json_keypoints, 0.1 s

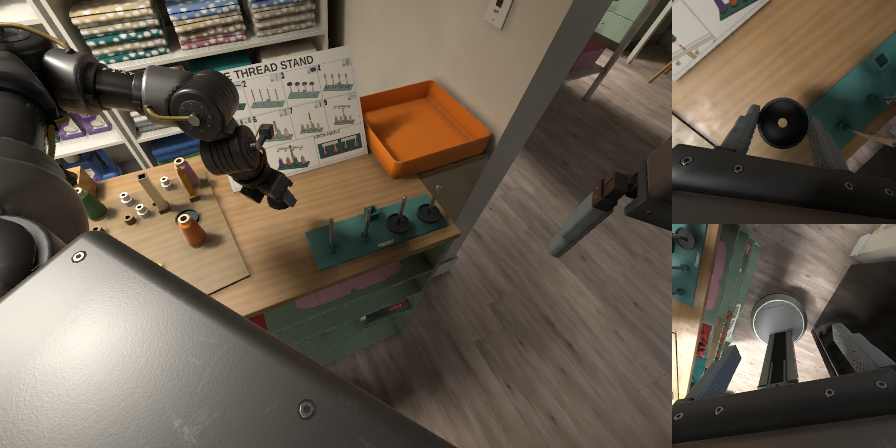R 363 -136 1269, 0 0 -100, 0 -100 0, 110. L 455 373 992, 40 -2 -92, -3 -100 1, 56. Base. Head 29 54. Camera 114 36 1525, 51 29 -81, 49 -87 0
{"right": {"points": [362.7, -136.2, 1389.0, 362.7, -71.1, 1269.0, 362.8, -201.1, 1268.9]}, "left": {"points": [408.1, 375.6, 1102.3, 454.3, 335.0, 992.4, 456.7, 411.3, 991.8]}, "base": [0.0, 0.0, 0.000], "head": [0.511, 0.946]}

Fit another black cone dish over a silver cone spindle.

{"right": {"points": [362.1, -136.5, 1389.0, 362.3, -71.4, 1269.1, 362.3, -201.4, 1269.0]}, "left": {"points": [434.6, 330.6, 1117.9, 486.7, 304.9, 1007.8, 477.2, 370.6, 1008.0]}, "base": [-0.1, 0.0, -0.001]}
